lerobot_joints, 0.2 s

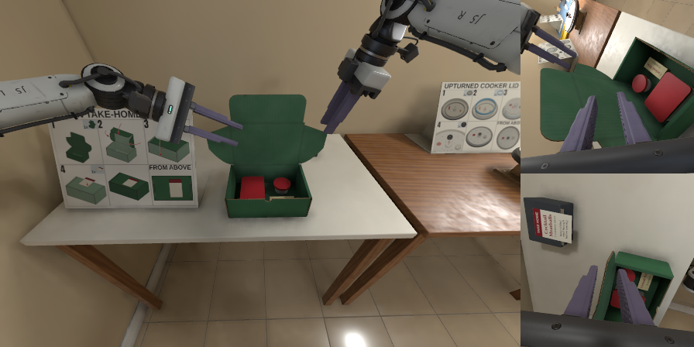R joints 112 24 -96 53 -69 88 -65, 630 -164 232, 19 23 -95, -98 -7 -21, 32. L joints 111 53 -107 93 -32 43 62, 558 91 231, 26 -83 -49, -57 27 -77, 32. Torso joints 305. Base. Head 3 40. Camera 155 4 443, 76 4 -64, 5 -100 0
{"right_j1.pos": 112.4, "right_j2.pos": 24.0, "right_j3.pos": -96.4, "right_j4.pos": 52.6, "right_j5.pos": -68.8, "right_j6.pos": 88.3, "right_j7.pos": -65.4, "right_grip.pos": 25, "left_j1.pos": 110.8, "left_j2.pos": 52.6, "left_j3.pos": -106.8, "left_j4.pos": 92.5, "left_j5.pos": -31.6, "left_j6.pos": 43.5, "left_j7.pos": 62.4, "left_grip.pos": 25, "t1.pos": 304.6, "forward.pos": 0.0, "left.pos": 0.0, "turn_left.pos": 0.0, "pan.pos": 2.9, "tilt.pos": 40.1}

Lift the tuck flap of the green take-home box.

{"right_j1.pos": 112.4, "right_j2.pos": 24.0, "right_j3.pos": -96.4, "right_j4.pos": 52.6, "right_j5.pos": -68.8, "right_j6.pos": 88.3, "right_j7.pos": -65.5, "right_grip.pos": 25, "left_j1.pos": 106.9, "left_j2.pos": 55.6, "left_j3.pos": -104.4, "left_j4.pos": 90.6, "left_j5.pos": -22.6, "left_j6.pos": 43.6, "left_j7.pos": 67.5, "left_grip.pos": 25, "t1.pos": 304.5, "forward.pos": 0.1, "left.pos": 0.0, "turn_left.pos": 0.0, "pan.pos": 2.8, "tilt.pos": 40.1}
